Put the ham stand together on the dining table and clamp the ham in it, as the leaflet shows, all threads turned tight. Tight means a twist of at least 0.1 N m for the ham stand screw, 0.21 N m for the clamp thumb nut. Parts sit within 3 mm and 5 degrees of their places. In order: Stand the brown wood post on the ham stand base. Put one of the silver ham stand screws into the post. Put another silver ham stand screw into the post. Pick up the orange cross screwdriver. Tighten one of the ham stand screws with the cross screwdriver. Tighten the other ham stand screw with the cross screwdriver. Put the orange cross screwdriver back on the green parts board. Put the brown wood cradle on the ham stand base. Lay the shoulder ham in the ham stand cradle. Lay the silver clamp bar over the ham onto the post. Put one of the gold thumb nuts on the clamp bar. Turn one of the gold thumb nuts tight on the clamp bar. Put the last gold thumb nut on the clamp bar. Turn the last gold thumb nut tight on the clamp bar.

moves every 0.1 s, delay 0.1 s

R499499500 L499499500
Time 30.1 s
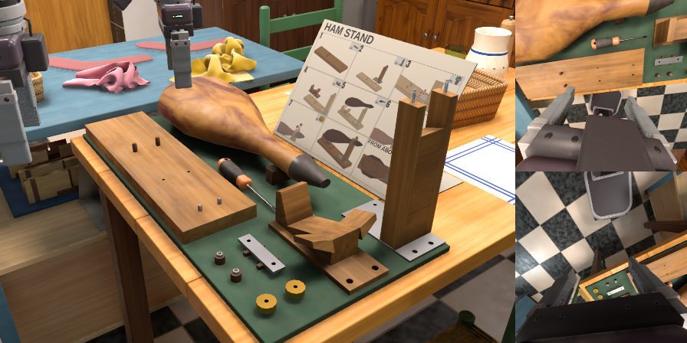C530 R430567386500600500473500596094e396452369 L465577469500600500527500404094e411476459

R499496500 L499496500
R499490500e500491500 L499490499e500491500
R499483499e502483501 L499483499e501484500
R499482499e503481501 L499481500e501482500
R499487500e502487501 L499486500e501487500
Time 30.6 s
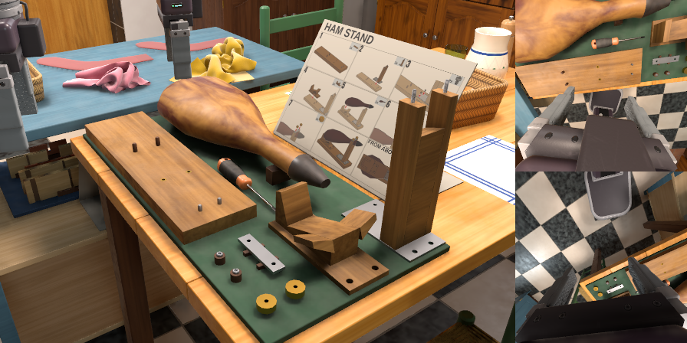C530 R430561386500600500473500596094e396446369 L465571468500600500527500404094e411470459

R499494500
hold
hold
hold
hold
B501499501
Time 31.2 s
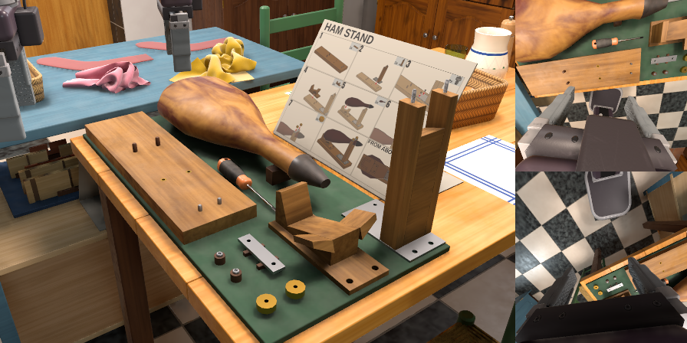C530 R430560386500600500473500596094e396444369 L465570468500600500527500404094e411469459

B508496506
B518492514
B530486524
B540482532
B548478538
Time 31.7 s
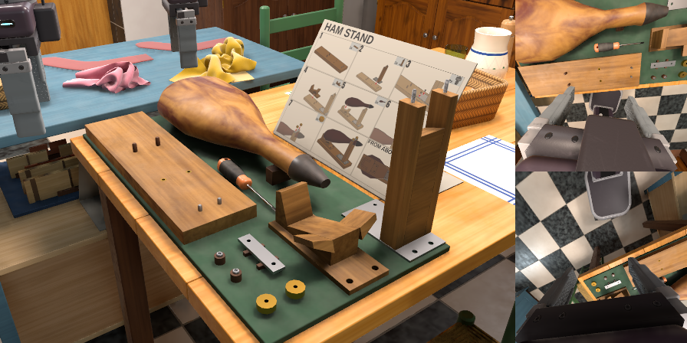C530 R443560390501600500466500594094e411445370 L472569475500600500533500406094e420469461

B554476542
B557475544
B558474545
B557475545
B553477542
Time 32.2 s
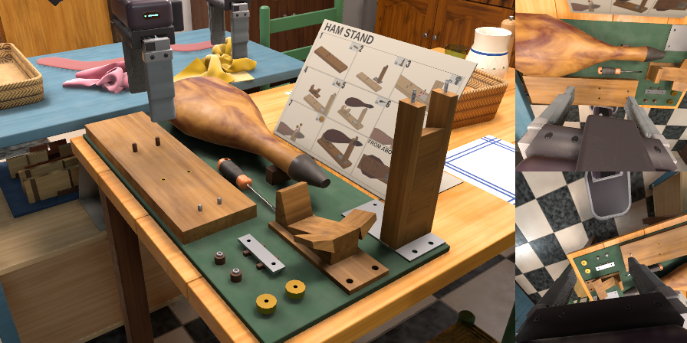C530 R477560403500600500451500587094e448445379 L492570491500600500548500412094e441469470

B546480536
B537483529
B527487521
B516492513
L496498499
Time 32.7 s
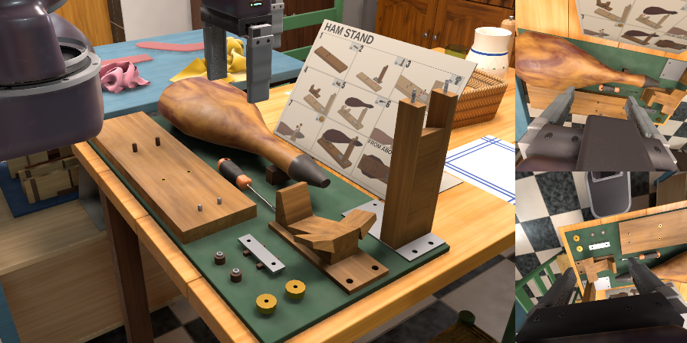C530 R495560414500600500443500582094e468444386 L502570503500600500557500418094e453468476

hold
hold
hold
hold
hold
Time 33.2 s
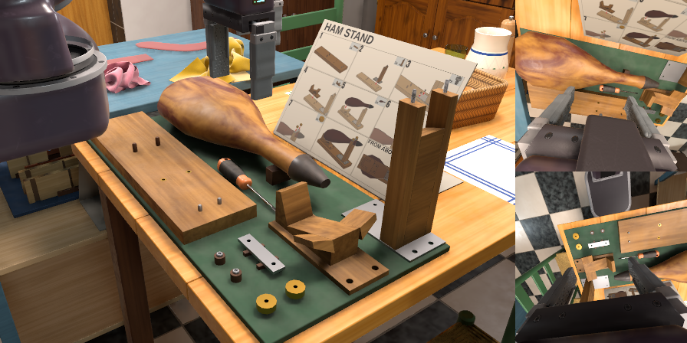C530 R494560414500600500443500582094e469445386 L501570503500600500557500418094e453469476

hold
hold
R502498498500505500460 L483500499
R508498498500511500460 L468502499
R511498498501516500471 L456503498
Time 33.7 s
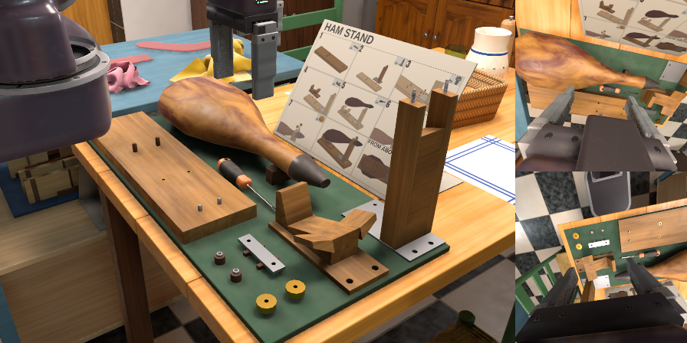C530 R496560414500600500447500585058e470445386 L497570503500600500557500418094e450465477

R512498498501518499500 L447503498
R513497498500518499500 L443503498
R514497498500519500500 L443504498
R514497497501519500500 L443504498
R514498497501518499500 L444504498
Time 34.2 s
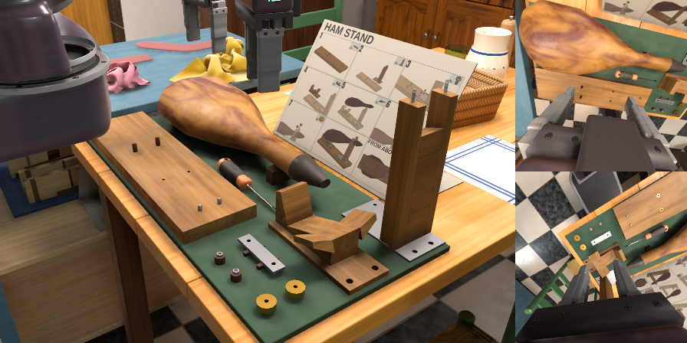C530 R504559413500600502483498598044e473445386 L465573502501600500557499418094e437456479

R513498497500519499500 L443504498
R514497498500519499500 L443504498
R514497498501518499500 L443504498500501501500
R514497497501518499500 L443504498
R513497497500519499500 L445504497
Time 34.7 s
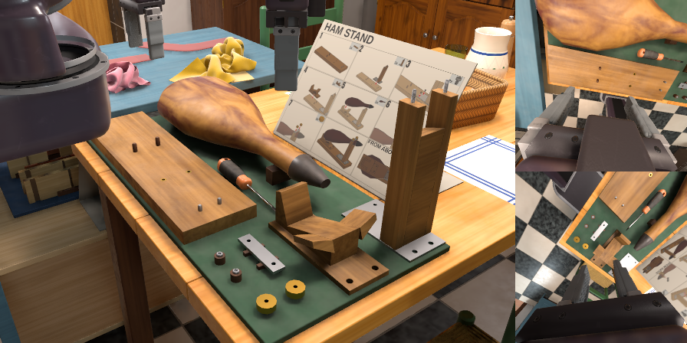C530 R512558412501600503514497599044e477446385 L438575501501600500556499417094e422451483

R513498497500519500500 L449503498
R514498497501518500500 L459502498
R514497497501518499500 L472502498
R514497497500519499500 L485501499
R514497497500519499500
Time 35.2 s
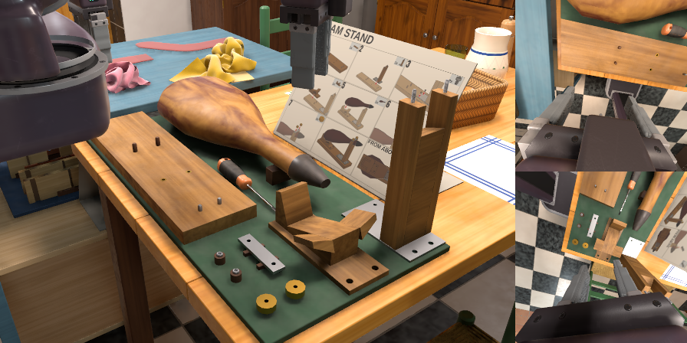C530 R519556411502600503548496587044e480447385 L417577500501600500556500417094e411451487

R515498497501518499500
R515498497501519499500 L499499499
R516497499501519499500
R520498501500517500500
R531501508500513500500
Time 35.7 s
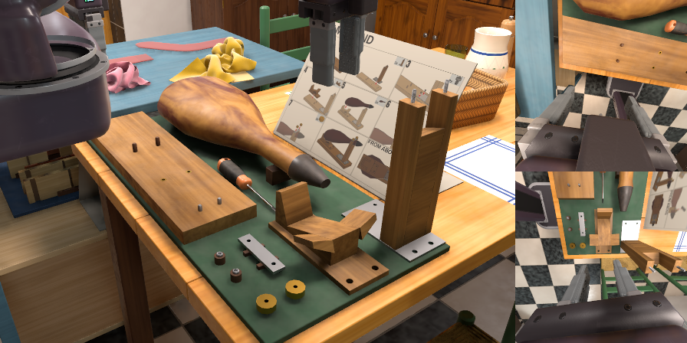C530 R530555411504600503578496563044e485449385 L416577500500600500556500417094e411451487

R541504515500508499500
R546506519501504499500
R544507520
R534505516
R523503511
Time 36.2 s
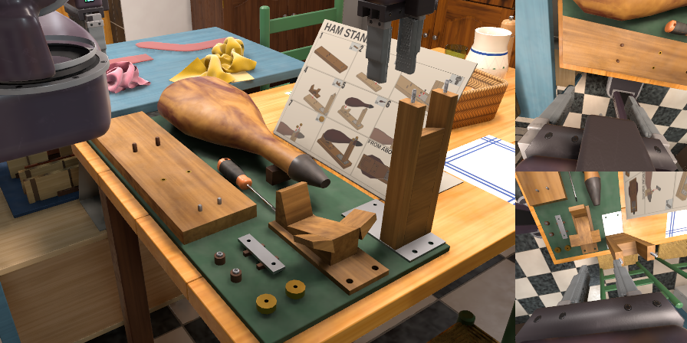C530 R550558420503600503583496556044e500461392 L416577501500600500556500417094e411451487

R511501505
R503499501
hold
R499499499
hold
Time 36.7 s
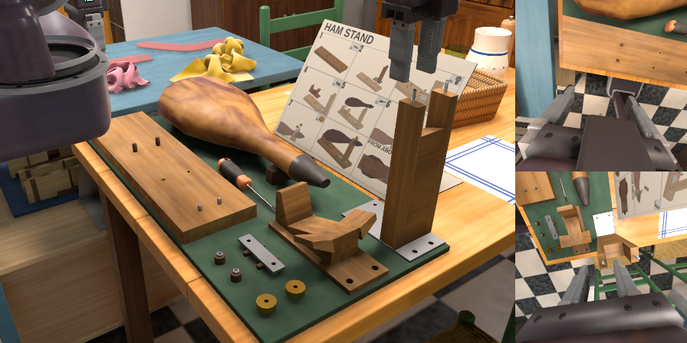C530 R555559422504600503582495556044e502463393 L416577500500600500556500417094e411451487

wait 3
R499498499
L499499499
R499499499
hold
R500505499
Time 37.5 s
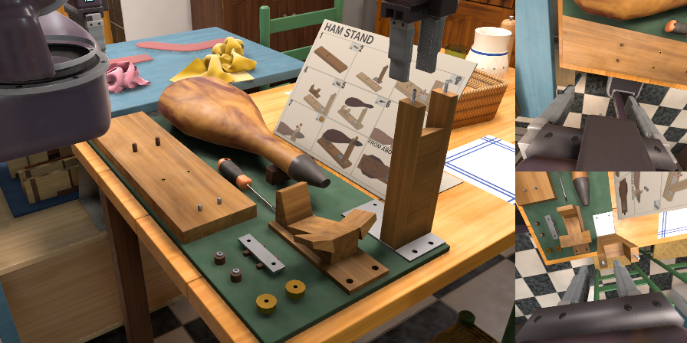C530 R554559422504600503582495556044e501463393 L416577500500600500556500417094e411451486

R501514500
R502522501
R501525501
R501526501
R501526501
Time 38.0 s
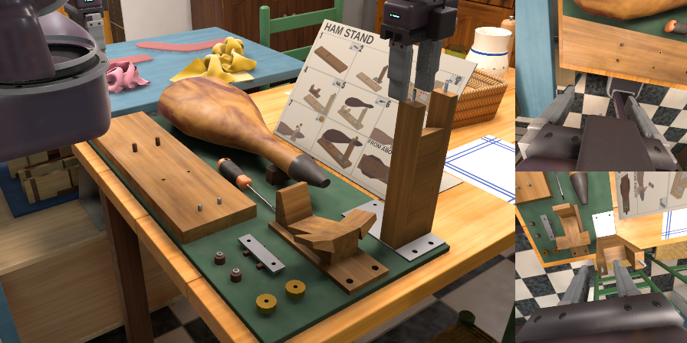C530 R556570423504600503582495556044e505470395 L416577500500600500556500417094e411451486

R500525500
R500523499
R500516499
R499507499
hold
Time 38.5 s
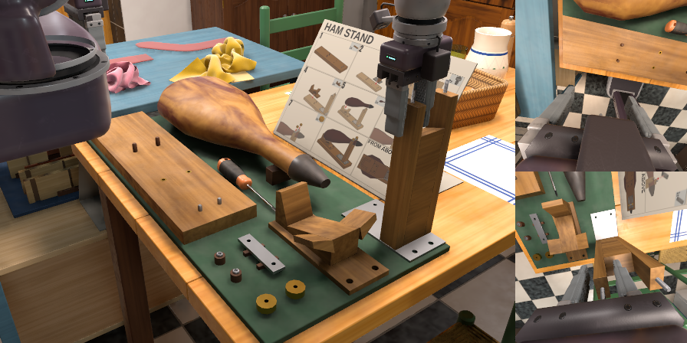C530 R556581423504600503582495556044e509477397 L416577500500600500556500417094e411451486

hold
R499498499500501500460
R500499499500501500460
R500499500500500500474
hold
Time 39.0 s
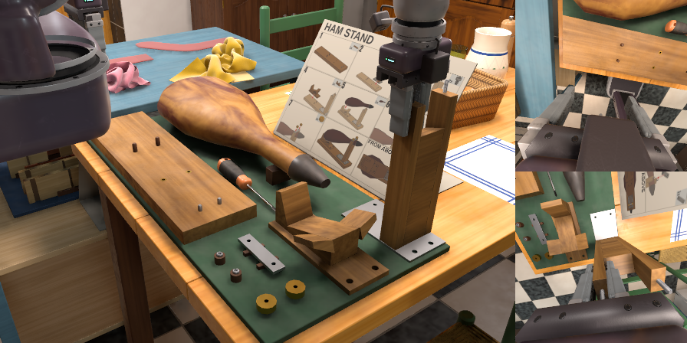C530 R556581423504600503583495556023e509477397 L416577500500600500556500417094e411451486

hold
hold
hold
L499499500
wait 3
R500487499
R500475499
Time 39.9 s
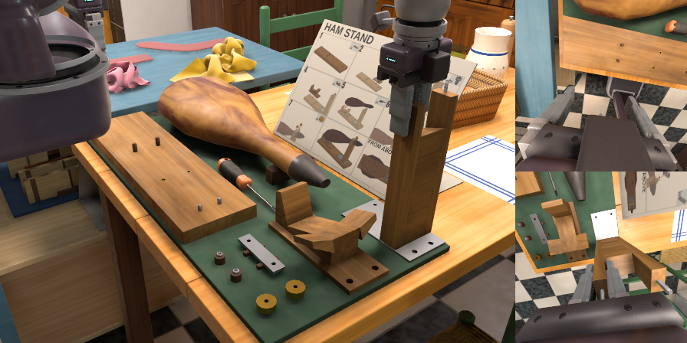C530 R555580423503600502583497556023e508476397 L416577501500600500556500417094e410451486

R499464501
R495457502
R486456504
R478459506500499499500
R470466508
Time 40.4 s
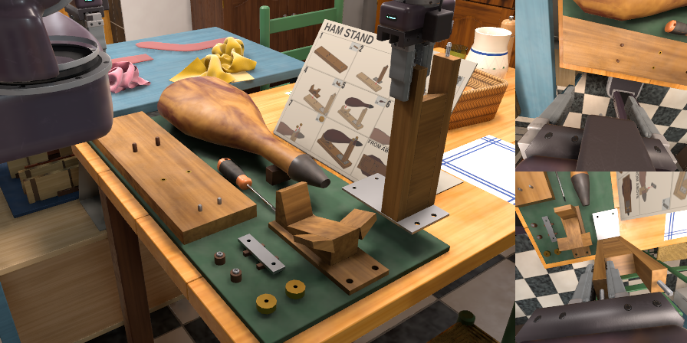C530 R552563424503600502583496556023e500463395 L416577500500600500556500417094e410451486

R465472510
R459480510501500499500
R453488509
R451492509
R451494509
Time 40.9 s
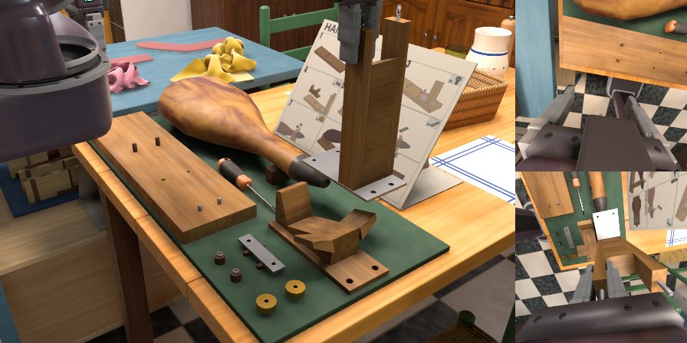C530 R528554429503600501582497556022e485452395 L416577501500600500556500417094e410451486

R452495509
R452495509
R452494510
R452494509
R451495509
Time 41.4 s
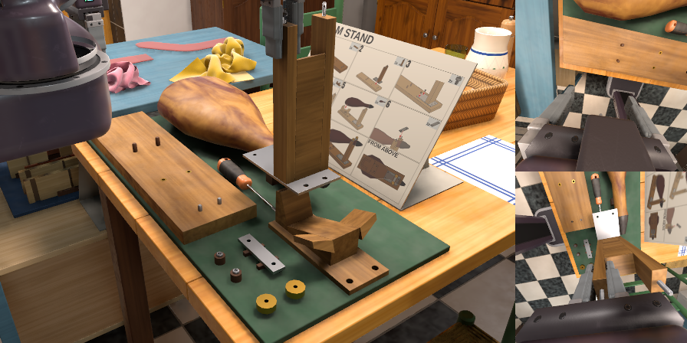C530 R502554434503600501582497556023e471447395 L416577501500600500556500417094e410451486

R451495509
R453496509
R457499508
R465504506
R474508504
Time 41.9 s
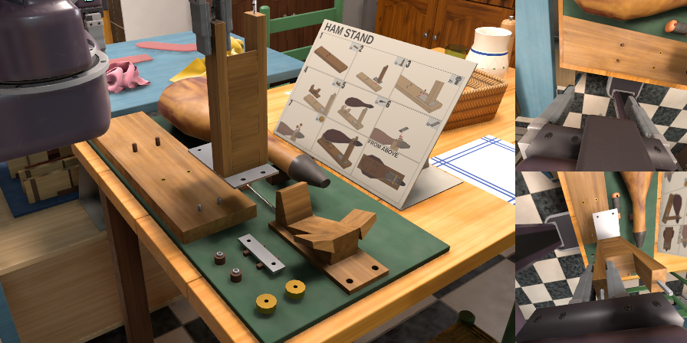C530 R478556439502600501582498557022e461445396 L416577501500600500556500417094e411451486

R480512503
R483515502
R485515502
R488512501 L499499498
R493505501
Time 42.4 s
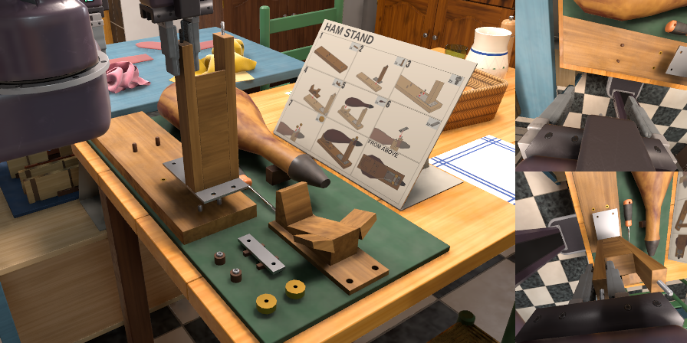C530 R470565440502600501582498557022e459450403 L416577501500600500556500417094e411451486

hold
R500495499
hold
R500496498502500498500
hold
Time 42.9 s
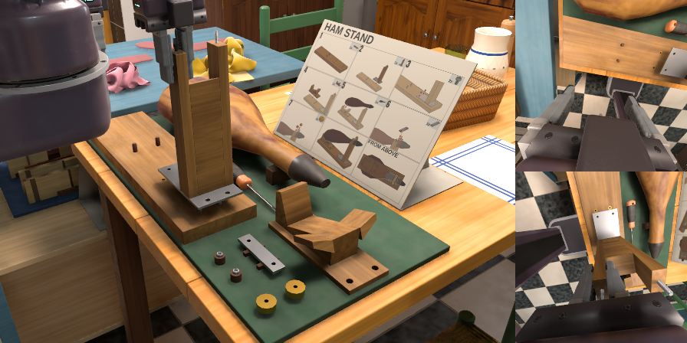C530 R468566440502600501583498556022e458450403 L416577501500600500556500417094e411451486

R499496500
R498496502
R498497503
R496498503
R496498502
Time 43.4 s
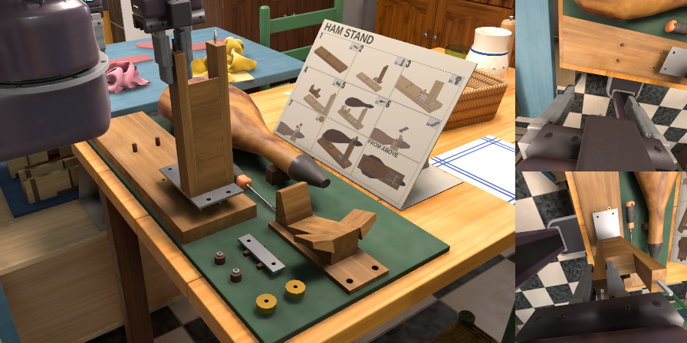C530 R467567442502600502582497557022e458451405 L416577501500600500556500417094e411451486

R497498502500500498500
R497498503
R497497503
R498497503
R497498502
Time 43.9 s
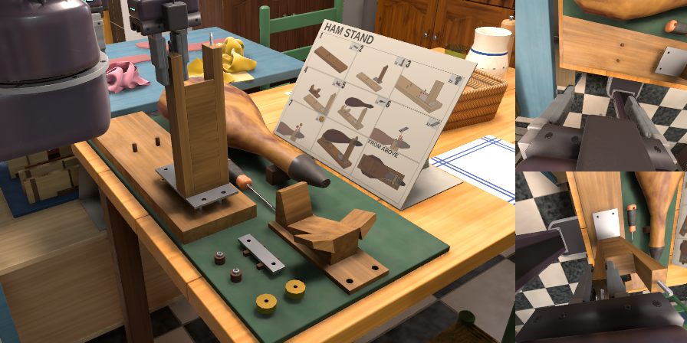C530 R466568444503600501582497557022e457452407 L416577501500600500556500417094e411451486

R497498502
R498498502
R497499502
R499500500
R500501498
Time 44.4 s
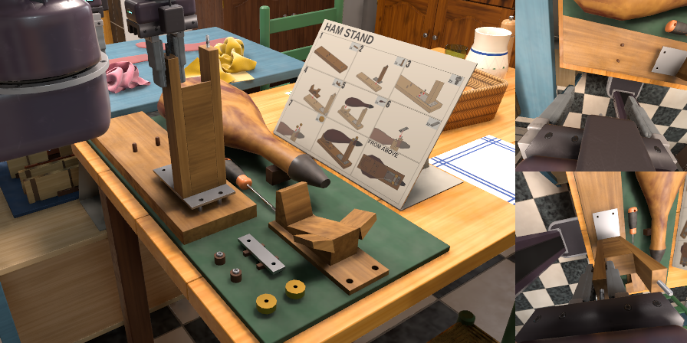C530 R464570446503600502582497557022e457454409 L416577501500600500556500417094e411451486

R500501498
R500502498
R500496498501500499500
hold
hold
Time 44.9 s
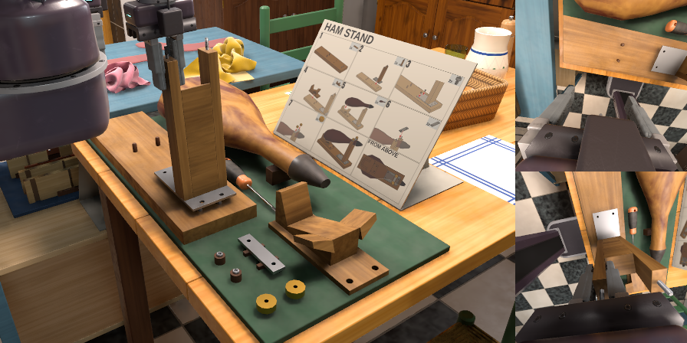C530 R464571445503600501582497557022e456454409 L416577501500600500556500417094e411451486

hold
hold
R500496499
hold
R501497499
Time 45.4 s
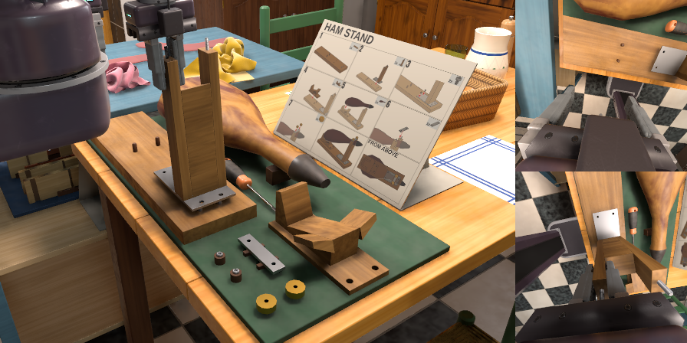C530 R464571445503600501582497557022e456454409 L416577501500600500556500417094e411451486

R501498499
R500500498
R500501498
R501502498
R501504498
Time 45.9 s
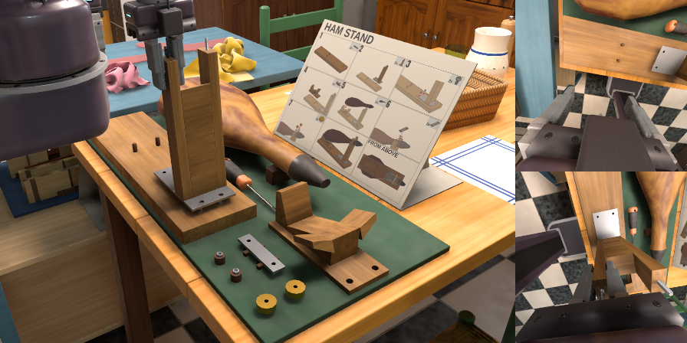C530 R464571446503600501582497557022e456454409 L416577501500600500556500417094e411451487

R501505498
R502506498
R502506497
R502506497
hold
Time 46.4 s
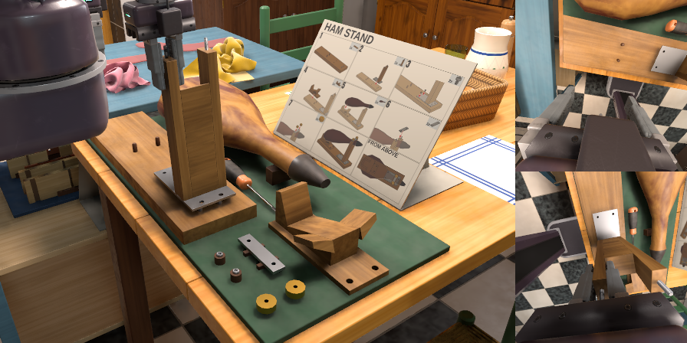C530 R464571446504600501582496557022e456454410 L416577501500600500556500417094e411451487

hold
R503502497
R504498496
R505493496
R504490497
R502490499
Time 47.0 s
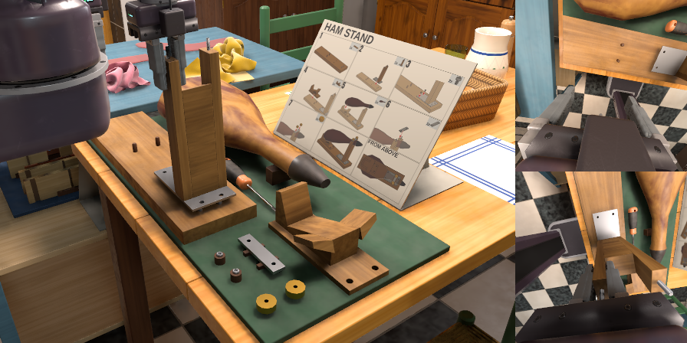C530 R465570445503600501583497556023e457454408 L416577501500600500556500417094e411451486

hold
hold
R500495500
hold
hold
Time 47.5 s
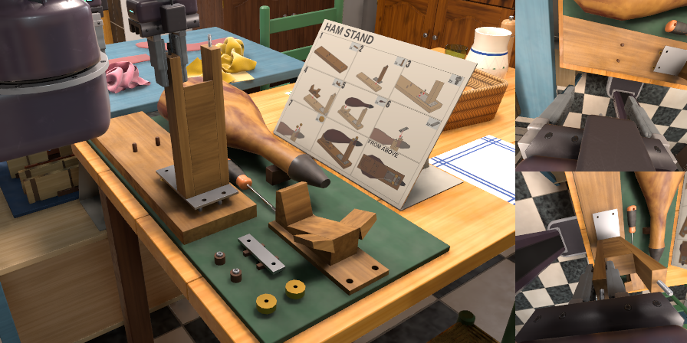C530 R465569445503600501582497557022e457453408 L416577501500600500556500417094e411451486

hold
hold
R499495499
R497496499501500499500
R495497499501500501500
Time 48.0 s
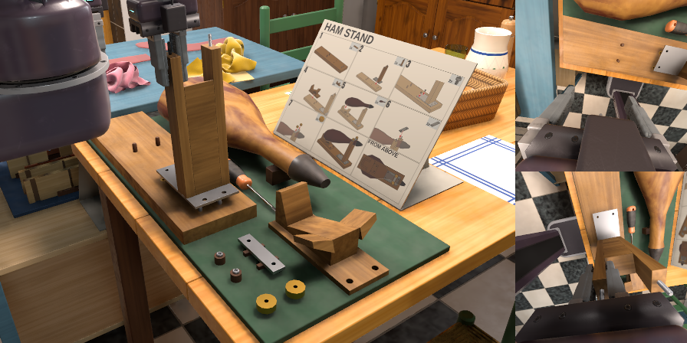C530 R465569445502600502582497557022e457453408 L416577501500600500556500417094e411451486

R497498499
R499500499
R499501499
R499501498
R500501497
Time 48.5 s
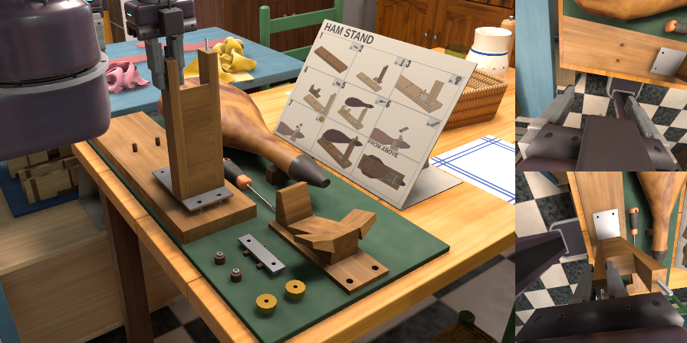C530 R464571446502600501583498556022e457454409 L416577501500600500556500417094e411451486

R500496498
hold
hold
hold
hold
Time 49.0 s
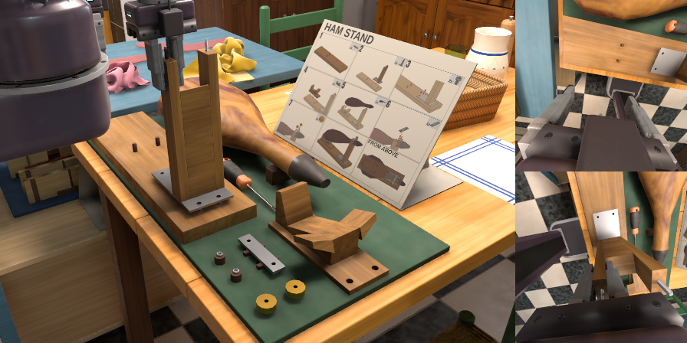C530 R464571445501600501583498556022e457454409 L416577501500600500556500417094e411451486

hold
R500496498501500499500
R501498498
R501499499
R500499499
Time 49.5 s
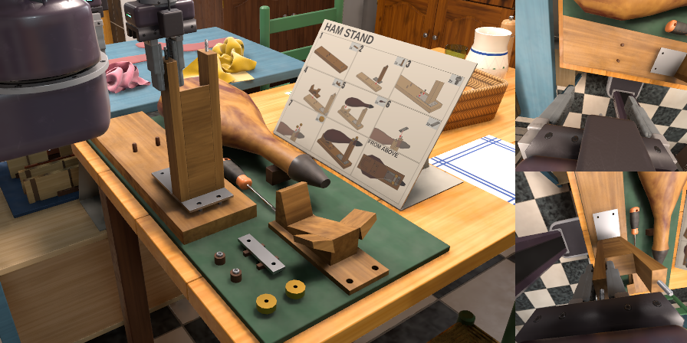C530 R464572445501600501583498556022e457455410 L416577501500600500556500417094e411451486

R499498499
R499498498
R500499499
R500499499
hold
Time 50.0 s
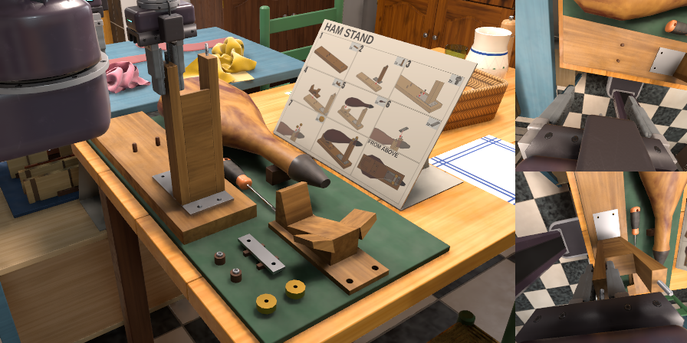C530 R464573445501600501583498556022e457456411 L416577501500600500556500417094e411451486

hold
R500497498
R500500498
R500502499
R499496499
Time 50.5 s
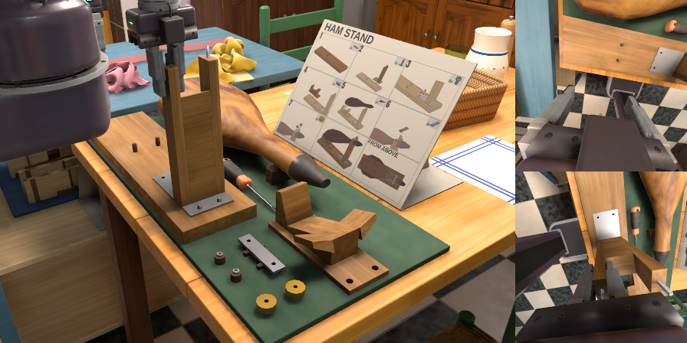C530 R464574445501600502583498556022e457456411 L416577500500600500556500417094e411451487

hold
hold
hold
hold
hold
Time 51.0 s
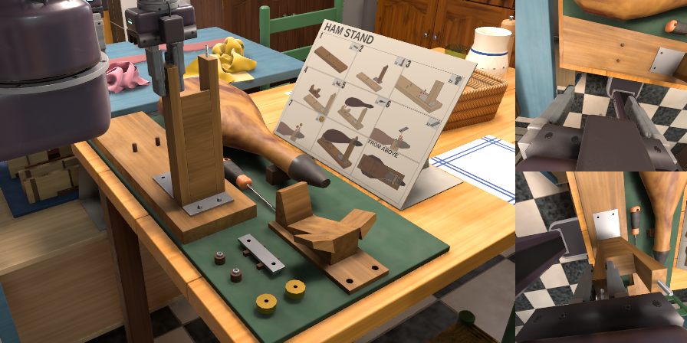C530 R464573445501600501583498556022e457456411 L416577501500600500556500417094e411451486

R500498499
R500499499
hold
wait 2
R499501500
R499503500
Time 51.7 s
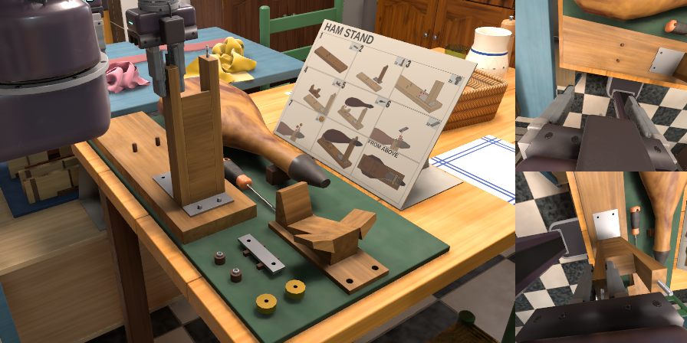C530 R464574445501600502583498556022e457456411 L416577501500600500556500417094e411451487

R499505499
R499496500
hold
hold
hold
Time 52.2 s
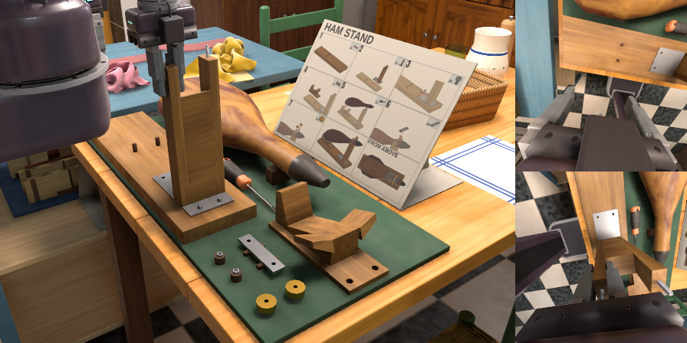C530 R464573445501600501583498556022e457456411 L416577501500600500556500417094e411451487

hold
hold
R499498499501500499522
R500501499500500500500
R500491498
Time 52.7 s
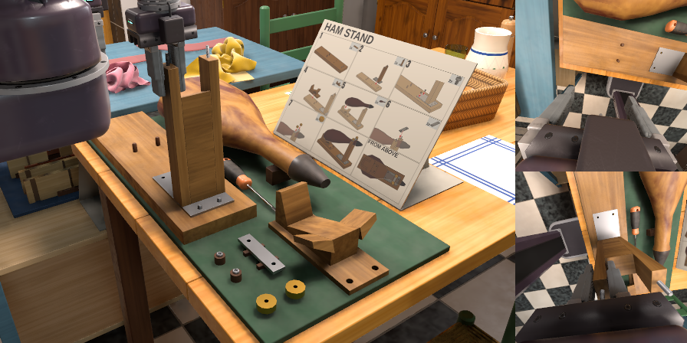C530 R464573445502600502583498556044e457456411 L416577501500600500556500417094e411451487

R500476497
R502462495
R506458490
R516470479
R527488468
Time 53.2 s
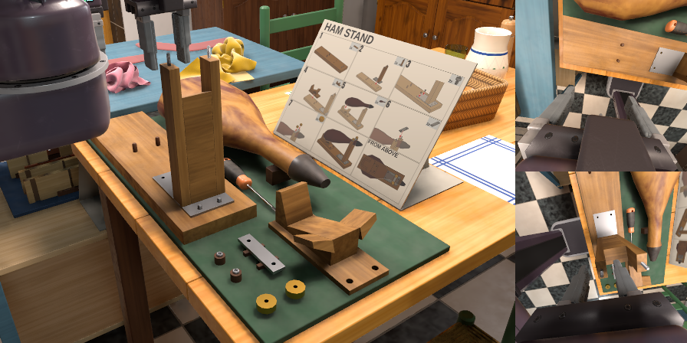C530 R466558443501600502582498556044e457446398 L416577501500600500556500417094e411451487

R534499462499500501500
R536502460 L501501498500500500460
R536503460 L504511491500500500460
R535503458 L507523484500500500464
R535503459498500499500 L510534477
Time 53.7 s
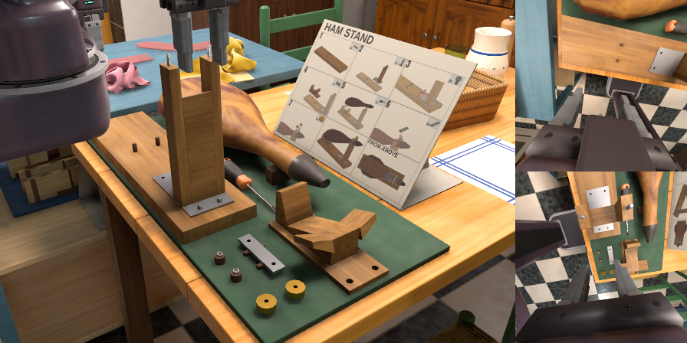C530 R484558423500600502582499557044e464443387 L417581498500600499556500417046e414455490

R535503459 L511541472
R536504459 L513544470
R536504459 L513543469
R535503459 L513542467
R535503459499500500500 L513539464
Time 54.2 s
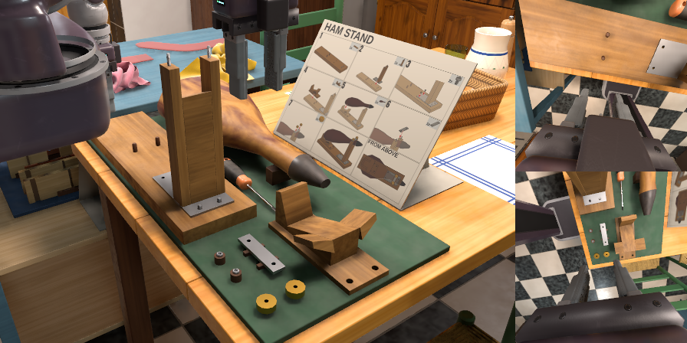C530 R504560402500600501582499557044e473444380 L424604483499600499556500417046e434480494

R535503459 L513531457
R535504459 L513521451
R535504459 L514513447
R534504459 L516508446
R532503461 L520505447
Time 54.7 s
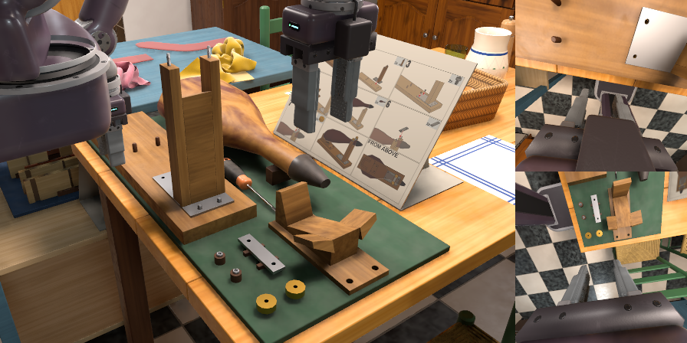C530 R524561382499600501582500557044e486448371 L431617459499600500556501417046e458496465

R530502465 L524503449
R523502473 L527501452
R515501481 L529500452
R507500491498500500500 L531500453
L531500454
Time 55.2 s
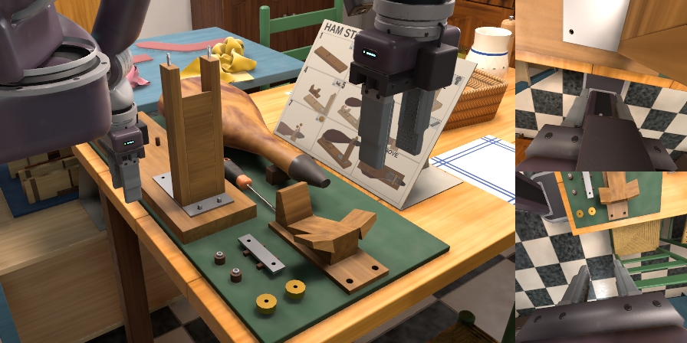C530 R537563367499600500582500557044e493452366 L448619430500600501556501417046e462493426

R499499500 L534500455
L537501459
L543503467
L548505476
L547506486
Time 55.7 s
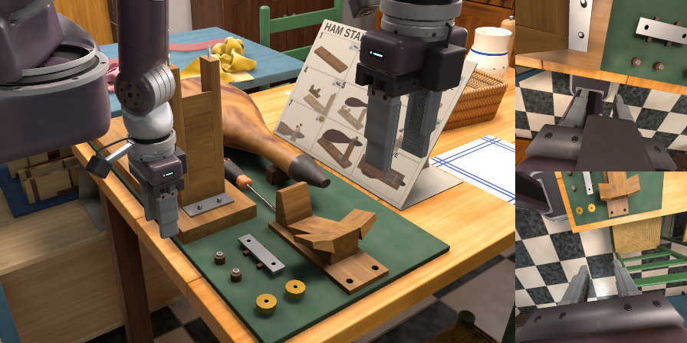C530 R537563367499600500582501557044e493452366 L469621410500600500556500417046e461494414

L542507494
L531508501
L521508507500500499500
R498499500 L510505506
hold
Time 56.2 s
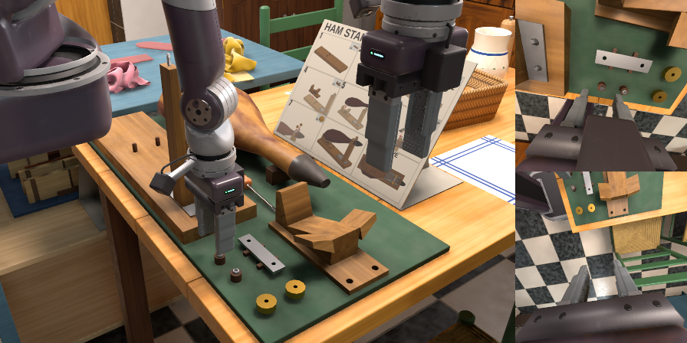C530 R537563367499600500582501557044e493452366 L485625411499600500556500417046e466500418

hold
hold
hold
L499499501
R498499502
hold
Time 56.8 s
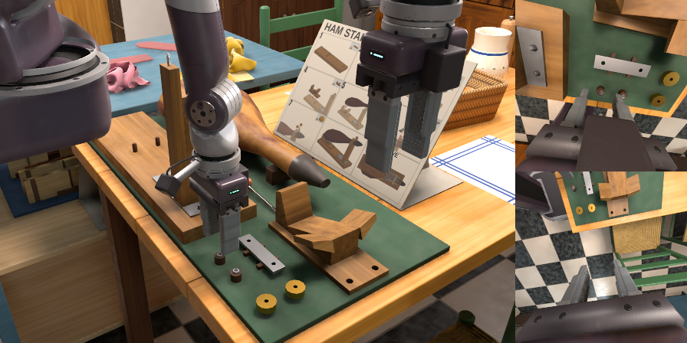C530 R537563367499600500582501557044e493452366 L485625411500600500556500417046e466500418

hold
hold
L499500500500500500469
L498502499
L498504499
